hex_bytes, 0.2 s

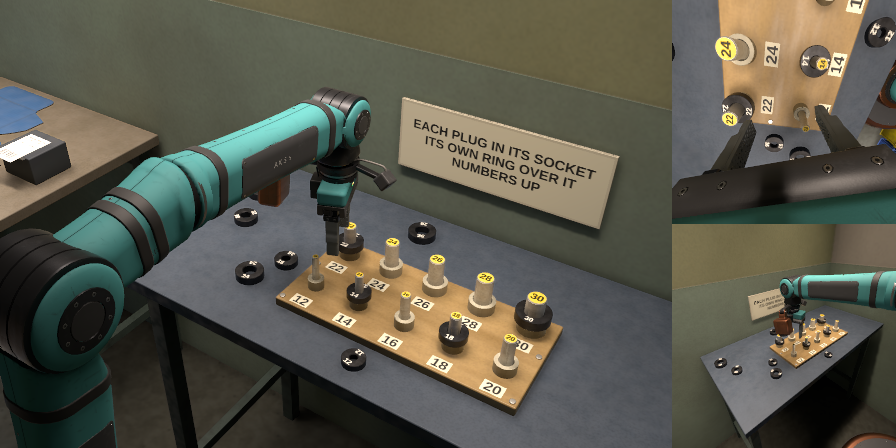R 5 725 993, 0 100 0, -22 0 -98, 75. Camera 830, 0 58 82, 100 0 0

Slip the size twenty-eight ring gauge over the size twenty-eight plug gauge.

67265481F8027EF94351E
